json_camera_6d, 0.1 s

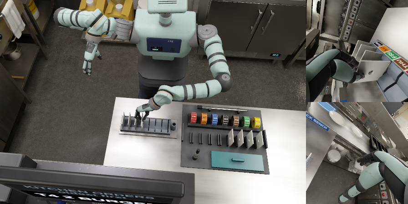R -261 -162 1115, 0 50 87, -45 77 -44, 81, tips 13 -10 103, 18 89 104, 3 90 105. L -55 89 1262, -9 79 61, 100 9 4, 0, tips 13 -34 104, 20 -45 105, 5 -46 105. Base. Camera 1249, 0 -50 -87
{"right": {"position": [-0.261, -0.162, 1.115], "rotation": [0.891, 0.395, -0.224, -0.454, 0.773, -0.443], "gripper": 0.081, "thumb": [0.013, -0.010, 0.103], "index": [0.018, 0.089, 0.104], "middle": [0.003, 0.090, 0.105]}, "left": {"position": [-0.055, 0.089, 1.262], "rotation": [0.022, -0.606, 0.795, 0.995, 0.087, 0.039], "gripper": 0.000, "thumb": [0.013, -0.034, 0.104], "index": [0.020, -0.045, 0.105], "middle": [0.005, -0.046, 0.105]}, "base": [0.000, 0.000, 0.000]}

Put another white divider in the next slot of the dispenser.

{"right": {"position": [-0.261, -0.162, 1.115], "rotation": [0.891, 0.396, -0.223, -0.454, 0.773, -0.443], "gripper": 0.081, "thumb": [0.013, -0.010, 0.103], "index": [0.018, 0.089, 0.104], "middle": [0.003, 0.090, 0.105]}, "left": {"position": [-0.055, 0.087, 1.273], "rotation": [0.018, -0.529, 0.849, 0.995, 0.096, 0.038], "gripper": 0.000, "thumb": [0.014, -0.045, 0.100], "index": [0.018, -0.039, 0.103], "middle": [0.005, -0.041, 0.102]}, "base": [0.000, 0.000, 0.000]}
